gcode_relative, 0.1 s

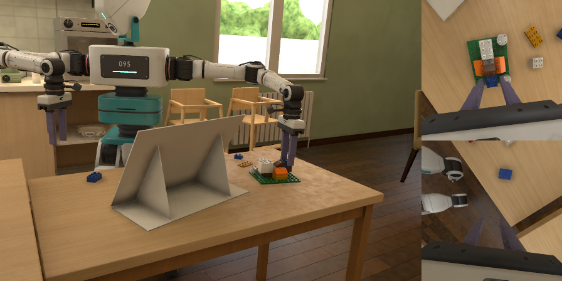R 411 -181 127, 0 0 -100, 97 -22 0, 46. L 343 672 67, 0 0 -100, -96 -28 0, 46. Base. Camera 1671 393 482, -97 -1 -26, -2 100 4

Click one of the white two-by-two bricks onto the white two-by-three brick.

T2 G91 G1 X0.1 Y0.0 Z20.0 A0.0 B0.0 C0.0 S56.4
